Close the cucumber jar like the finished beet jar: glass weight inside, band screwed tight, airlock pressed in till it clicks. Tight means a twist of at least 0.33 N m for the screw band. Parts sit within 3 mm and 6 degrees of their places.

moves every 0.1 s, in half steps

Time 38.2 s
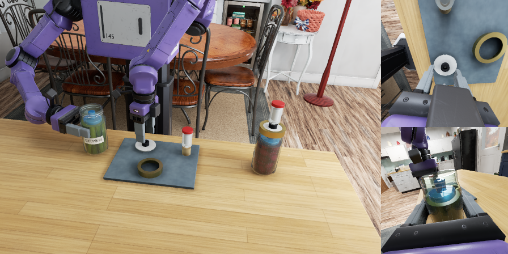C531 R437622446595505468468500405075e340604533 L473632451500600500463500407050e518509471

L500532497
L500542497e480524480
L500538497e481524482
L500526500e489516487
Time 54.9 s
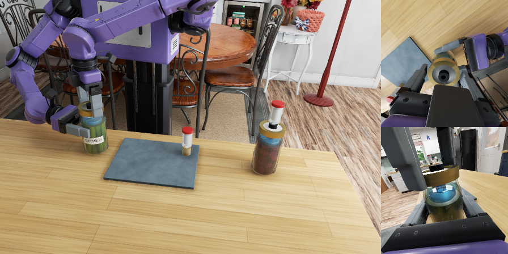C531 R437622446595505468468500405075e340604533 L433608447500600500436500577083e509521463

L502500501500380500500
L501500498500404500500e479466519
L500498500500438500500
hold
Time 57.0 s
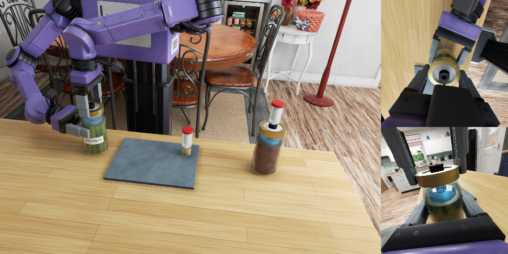C531 R436622446595505468468500405075e340604533 L433608447500600499526501597073e513531459

L499502502502652501500e513562485
L499502502502652501500
L499502502500652500500e513558489
L499502502500652500500
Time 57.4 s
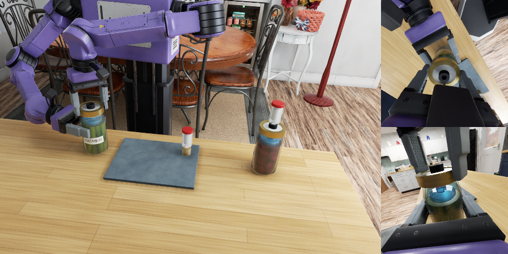C531 R436622446595505468468500405075e340604533 L433608447500600500587500550073e515539457

L499502502500652500500e503554492
L499502502500652500500
L499502502500652500500e503554495
L499502502500652500500
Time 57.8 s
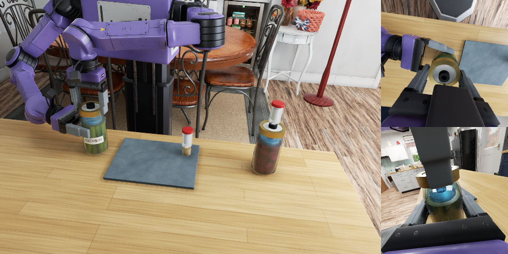C531 R436622446595505468468500405075e340604533 L433608447500600500597500474073e516547456

L499502502500652500500e501554496
L500502500500652500500
L500502500500650500500e497556500
L500502500500632500500
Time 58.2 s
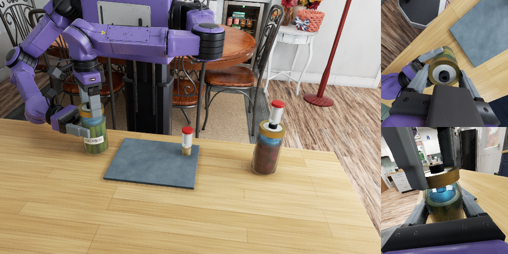C531 R437622446595505468468500405075e340604533 L433608447500600500550500413073e517554456

L500502500500610500500
L500502500500582500500
L499502502500564500500
L500502500500542500500
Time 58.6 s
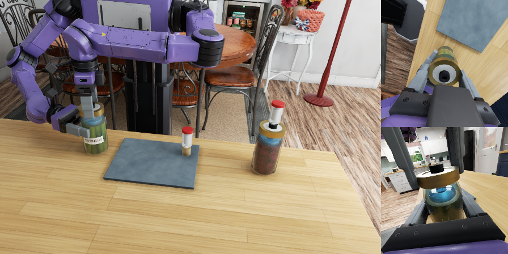C531 R437622446594505466466500406075e340604534 L433608447500600500514500401073e516559456

L502502501500528500500
hold
hold
hold
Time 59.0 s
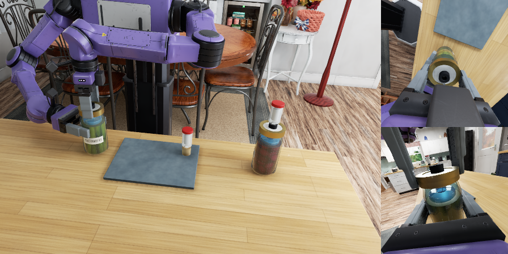C531 R437622446594505465465500406075e340604534 L433608447500600500505500400073e516559456

hold
L499502502500506500512
hold
hold
hold
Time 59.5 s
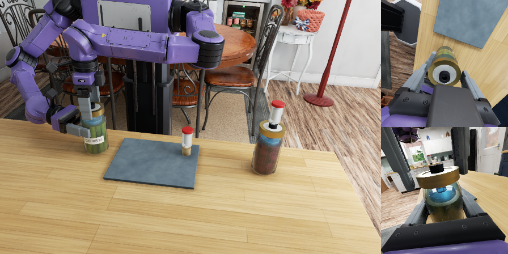C531 R437622446595505468468500405075e340604533 L433609447500600500503500400085e516560456

L500494500
L500476500e498492499
L506456499e501478498
L534444497500496500500e530470502
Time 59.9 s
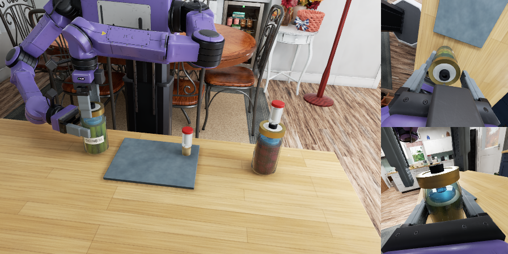C531 R437622446595505468468500405075e340604533 L433607447500600500502500400085e516559456

L568446497500492500475e565470509
L608464496500486500500e601478520
L633482497503482500500e626488534
L648500495501478498500e638496547
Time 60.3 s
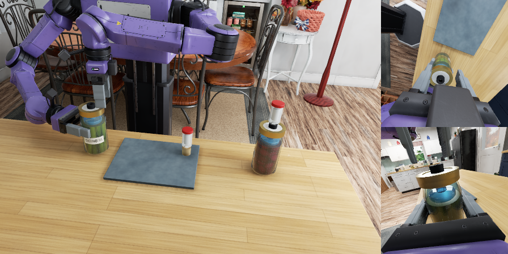C531 R437622446595505468468500405075e340604533 L446600447500600499508499400060e528555458

L654508494501478498500e639506560
L656514496501480498500
L657518497501480498500
L657522497501482498500
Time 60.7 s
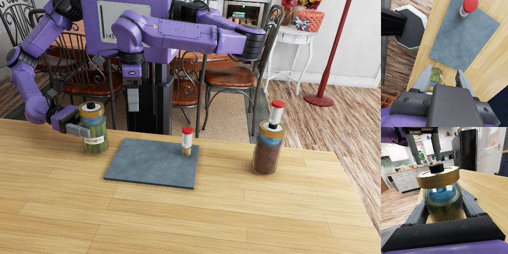C531 R437622446595505468468500405075e340604533 L468601445500600500518500402060e549556467

L657524497501480498500
L656528496501478498500
L653536496501476498500
L633544497500480500500
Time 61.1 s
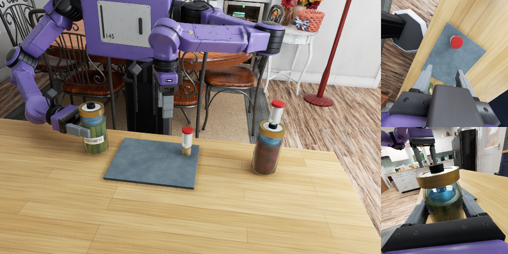C531 R437622446595505468468500405075e340604533 L492605444500600500529500404060e566556483

L609552499500484500500
L572548500
L542538500501494498500
L518524498
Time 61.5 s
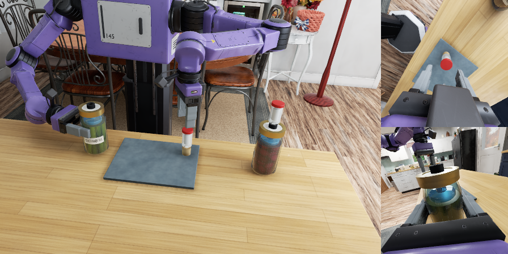C531 R437622446595505468468500405075e340604533 L505612444499600500535500406060e573556494

hold
L503506500
hold
hold
hold
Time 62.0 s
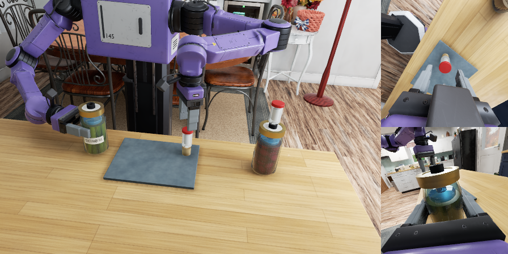C531 R437622446595505468468500405075e340604533 L506614444500600501536501407060e573556494

L500520500
L501540498
L501562498e498518499
L502570497e497524498
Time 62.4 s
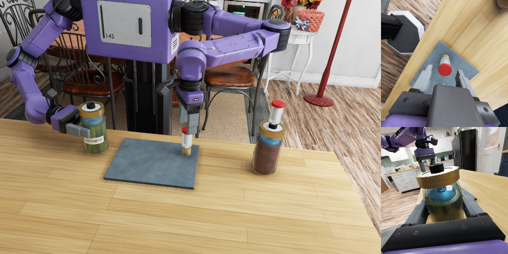C531 R437622446595505468468500405075e340604533 L506618444500600501536501407060e573557494

L501564498e498522499
L501552498e498516499
L500532500e498510499
L500518500e502504501
